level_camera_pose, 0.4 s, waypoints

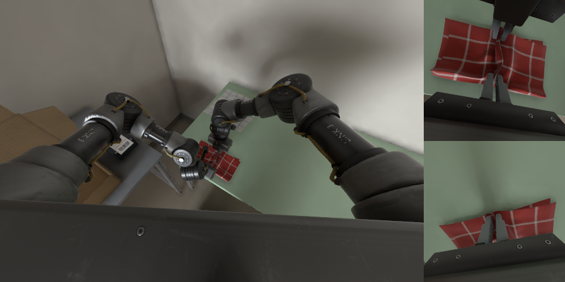R 39 700 378, 0 100 -1, 84 0 -54, 9. L -11 697 285, 28 86 42, 84 -1 -54, 7. Base. Head 3 58. Camera 1514, 0 85 53, 100 0 0
R510675344500600499584500446009 L497674321528586542584499446007 B500500500 E500500

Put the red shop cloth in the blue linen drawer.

R510674345500600500584500447004 L497673321527587542585500447004 E499500
